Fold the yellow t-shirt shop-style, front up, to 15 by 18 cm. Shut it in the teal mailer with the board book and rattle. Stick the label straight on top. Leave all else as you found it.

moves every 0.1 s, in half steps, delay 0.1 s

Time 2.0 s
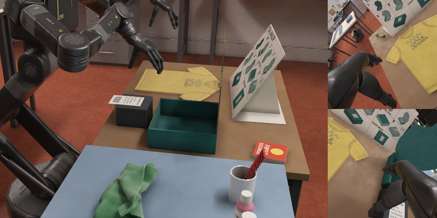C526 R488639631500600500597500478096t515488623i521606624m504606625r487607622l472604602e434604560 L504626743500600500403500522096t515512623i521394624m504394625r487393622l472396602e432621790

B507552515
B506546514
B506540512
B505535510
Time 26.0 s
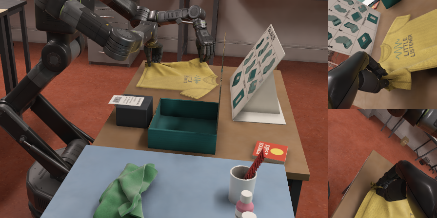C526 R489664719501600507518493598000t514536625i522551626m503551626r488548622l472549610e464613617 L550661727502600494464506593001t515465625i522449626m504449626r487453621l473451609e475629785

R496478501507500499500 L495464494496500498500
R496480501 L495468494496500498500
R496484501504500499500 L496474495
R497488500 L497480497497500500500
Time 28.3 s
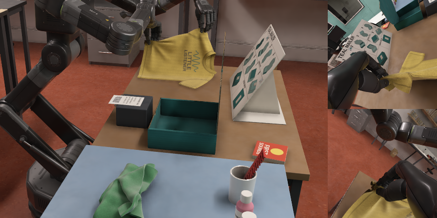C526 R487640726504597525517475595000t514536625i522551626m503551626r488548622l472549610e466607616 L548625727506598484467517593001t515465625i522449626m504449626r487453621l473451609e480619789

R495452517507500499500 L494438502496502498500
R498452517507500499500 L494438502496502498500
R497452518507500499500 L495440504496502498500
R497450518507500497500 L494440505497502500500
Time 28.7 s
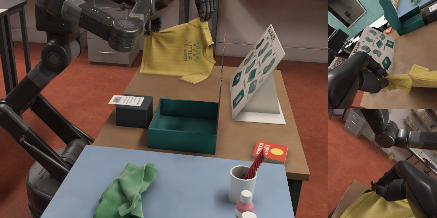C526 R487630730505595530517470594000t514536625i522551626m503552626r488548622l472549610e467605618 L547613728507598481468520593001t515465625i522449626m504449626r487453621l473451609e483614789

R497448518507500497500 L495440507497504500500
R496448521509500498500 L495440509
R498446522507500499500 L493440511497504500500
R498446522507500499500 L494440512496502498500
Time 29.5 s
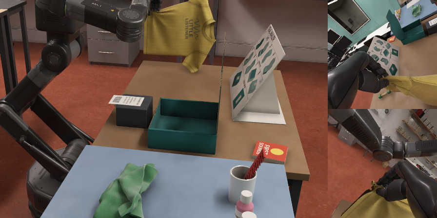C526 R487609740507592539516460590000t514536625i522551626m503552626r488548622l472549610e473597625 L546589732507597476472525593001t515465625i522449626m504449626r487453621l473451609e488601789

R497468513 L496468508
L495482504498500501500
R498492501 L497492500
L499498498500500500500
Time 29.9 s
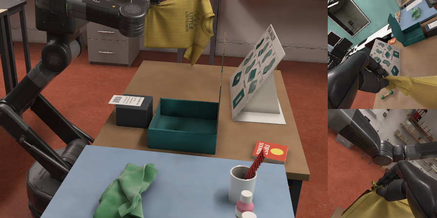C526 R487603743507591542516458589000t514536625i522551626m503552626r488548622l472549610e474594627 L546582734507597475473526593001t515465625i522449626m504449626r487453621l473451609e489597789

hold
hold
hold
L496498498
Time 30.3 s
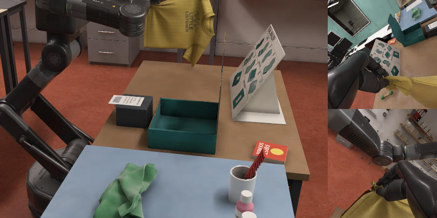C526 R487603743507591542516458589000t514536625i522551626m503552626r488548622l472549610e474594628 L546583734507597475473526593001t515465625i522449626m504449626r487453621l473451609e489597789

hold
hold
hold
hold
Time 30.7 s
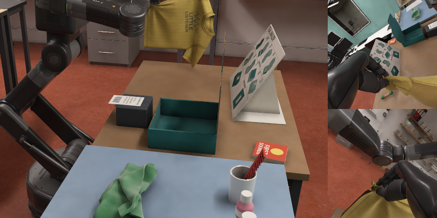C526 R487603743507591542516458589000t514536625i522551626m503552626r488548622l472549610e474594628 L546583734507597475473526593001t515465625i522449626m504449626r487453621l473451609e489597789

hold
hold
hold
hold
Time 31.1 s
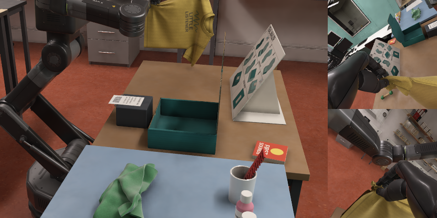C526 R487603743507591542516458589000t514536625i522551626m503552626r488548622l472549610e474594628 L546583734507597475473526593001t515465625i522449626m504449626r487453621l473451609e489597789

hold
hold
hold
hold
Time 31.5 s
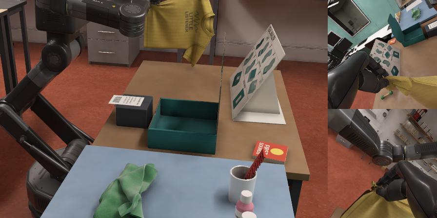C526 R487603743507591542516458589000t514536625i522551626m503552626r488548622l472549610e474594628 L546583734507597475473526593001t515465625i522449626m504449626r487453621l473451609e489597789

hold
hold
hold
hold
hold
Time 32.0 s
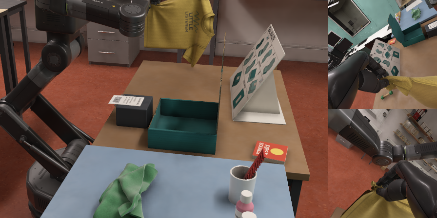C526 R487603743507591542516458589000t514536625i522551626m503552626r488548622l472549610e474594628 L546583734507597475473526593001t515465625i522449626m504449626r487453621l473451609e489597789

hold
hold
hold
hold
R497504493 L497502490
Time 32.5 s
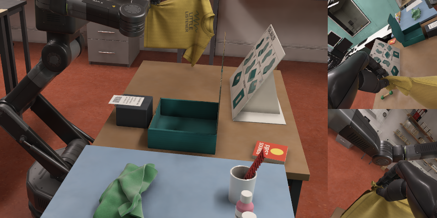C526 R487603743507591542516458589000t514536625i522551626m503552626r488548622l472549610e474594628 L546583734507597475473526593001t515465625i522449626m504449626r487453621l473451609e489597789

R495510484 L496508483
R496518475 L495516471503500500500
R496522470 L492522465
R494526467 L493526459503502500500
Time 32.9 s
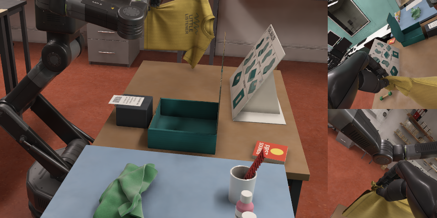C526 R486606740507591542516458589000t514536625i522551626m503552626r488548622l472549610e473595625 L545585731507597476473525593001t515465625i522449626m504449626r487453621l473451609e489599788

R492528465497500500500 L493528459504502502500
R491530463 L492528458506502501500
R493530462496500501500 L490528456
R493530462 L492526458504500502500
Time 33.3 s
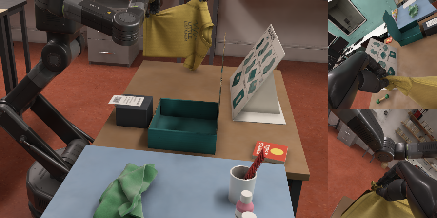C526 R485612733508591541516459590000t514536625i522551626m503552626r488548622l472549610e469599618 L544592722506598479474522594001t515465625i522449626m504449626r487453621l473451609e490602784

R493530462496500501500 L492528458504500502500
R491530463496500501500 L490528456506502501500
R491528463496500501500 L492528458506502501500
R491528463496498501500 L492528458
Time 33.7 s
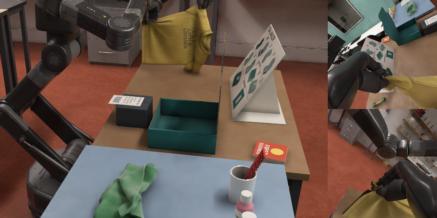C526 R484619724507592538517462591000t514536625i522551626m503552626r488548622l472549610e464603610 L543599713505598483475518595001t515465625i522449626m504449626r487453621l473451609e490605779

R493530462496498501500 L491530461503500500500
R494530464496500501500 L490530459504502499500
R491530463496500501500 L490530459506502501500
R491530463496500501500 L493530459
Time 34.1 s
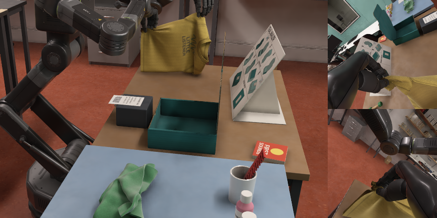C526 R483625717506593535516464592000t514536625i522551626m503552626r488548622l472549610e460604605 L542605705505599485476515596001t515465625i522449626m504449626r487453621l473451609e490608776

R491530463496500501500 L493530459503502500500
R492530465496500501500 L491530461503502500500
R491530463494500499500 L491530461504502502500
R491530463493500501500 L493530462
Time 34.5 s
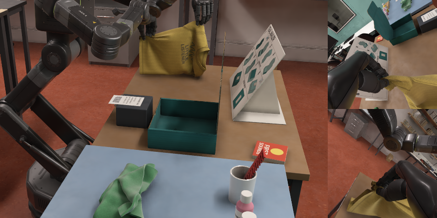C526 R482632710506594532516467593000t514536625i522551626m503552626r488548622l472549610e454606599 L540612697503599488477513596001t515465625i522449626m504449626r487453621l473451609e490610771

R491532463494500502500 L491530461504502499500
R492532465496500501500e474498474 L491532461504502499500
R492530465496500501500 L491532461503502500500
R494530464494500502500 L493530462504502502500
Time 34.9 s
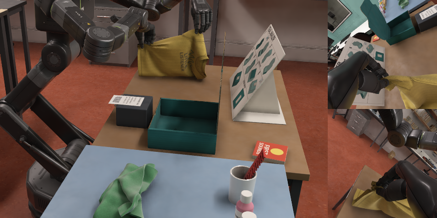C526 R480639701505596528517471594000t514536625i522551626m503552626r488548622l472549610e447606592 L539620688503600491478510597001t515465625i522449626m504449626r487453621l473451609e489612764

R492532465493500501500 L493530462
R492532465493500501500 L493530462504502499500
R492530468493500501500 L492532465504502499500
R494532467491500502500 L492532465506502501500
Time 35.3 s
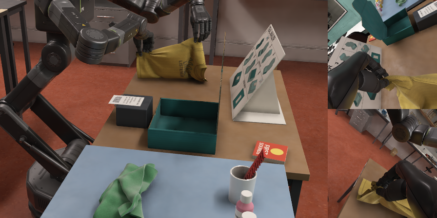C526 R479646694505597524517475595000t514536625i522551626m503552626r488548622l472549610e443607589 L538626681502600494479506598001t515465625i522449626m504449626r487453621l473451609e489613760

R492534465491500502500 L493532462
R492532465493500501500 L493532462503500500500
R494532467493500501500 L493532462503502500500
R494532467493500501500 L491532463506502501500
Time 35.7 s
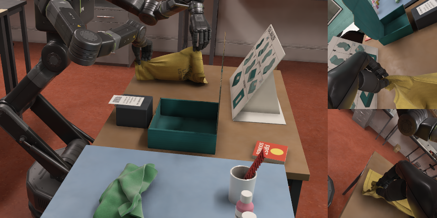C526 R478653686504598519517480597000t514536625i522551626m503552626r488548622l472549610e438607586 L537633673501600497480503598001t515465625i522449626m504449626r487453621l473451609e488614754

R492532465491500502500 L494530464
R492530465491500502500 L493530462503500500500
R492530468491500502500 L491530463503502500500
R492530468491500502500 L491530463e498492476
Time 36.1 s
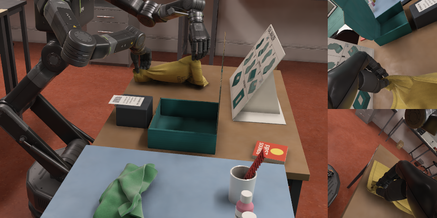C526 R477660679503599514517486597000t514536625i522551626m503552626r488548622l472549610e434607583 L536640665500600500481500598001t515465625i522449626m504449626r487453621l473451609e487614747

R492528468491500502500 L492530465e501488482
R494526467491500502500 L494528467e502486483
R495522471493500501500 L492524468e502486483
R494518477493500501500 L493520475e502488486
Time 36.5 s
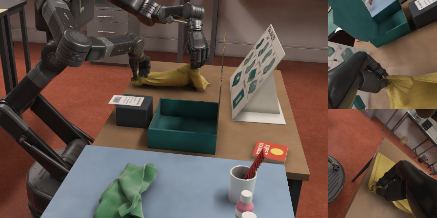C526 R476666671501600508518492598000t514536625i522551626m503551626r488548622l472549610e430606581 L534647657500600501482499598001t515465625i522449626m504449626r487453621l473451609e487612742

R495512484 L495514484e501492489
R497506493 L497506493
hold
hold
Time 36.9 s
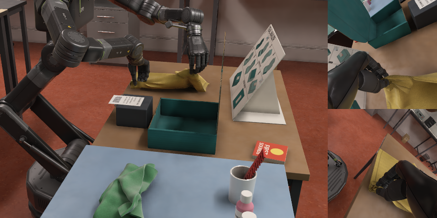C526 R475669668501600506518494598000t514536625i522551626m503551626r488548622l472549610e428606580 L534650654500600500482500598001t515465625i522449626m504449626r487453621l473451609e487611740

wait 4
R499498506 L498498504
hold
hold
L500496503
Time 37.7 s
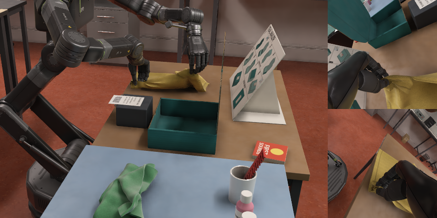C526 R475668668501600506518494598000t514536625i522551626m503551626r488548622l472549610e429606580 L534650654500600500482500598001t515465625i522449626m504449626r487453621l473451609e487611740

hold
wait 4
R497498500 L497502497
R497500497 L497508493e501492492
R498502494497498500500 L497514487500502500500e500490487
